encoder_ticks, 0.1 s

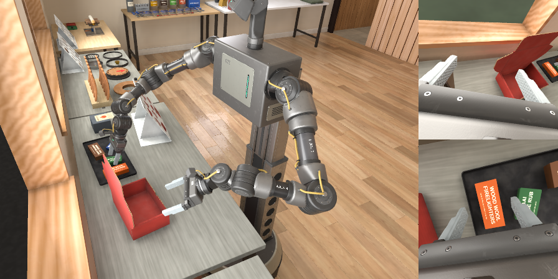R joints 49 43 -69 73 -49 -31 101, 601 -386 108, 36 -2 -93, -3 -100 1, 81. L joints 26 51 -30 118 -37 -31 71, 584 251 355, 76 -45 -46, -51 -86 0, 110. Torso joints 926. Base. Camera 885 945 1125, -45 -68 -57, -84 54 3
2607,2539,1262,2875,1491,1698,3196,81,2343,2624,1709,3396,1630,1692,2859,110,926,0,0,2048

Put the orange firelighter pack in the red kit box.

2591,2510,1252,2807,1529,1725,3154,77,2344,2624,1709,3395,1630,1692,2859,110,926,0,0,2048
